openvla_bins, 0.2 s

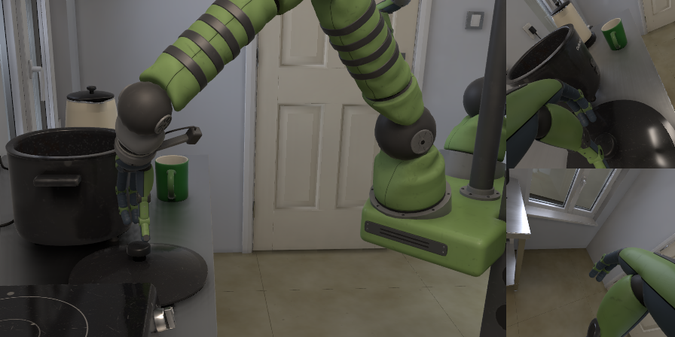R 350 -338 1705, -2 95 30, -76 -21 61, 118, tips 15 -28 141, 23 110 144, 6 110 144. L -197 97 1016, -2 95 30, 47 28 -84, 63, tips 15 -2 145, 23 -80 144, 6 -80 143. Camera 1407, 2 -95 -30

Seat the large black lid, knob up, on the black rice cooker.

128 128 128 128 128 128 255 128 128 128 128 128 128 128 128 128 128 144 133 128 128 128 119 128 124 129 128 131 128 128 131 128
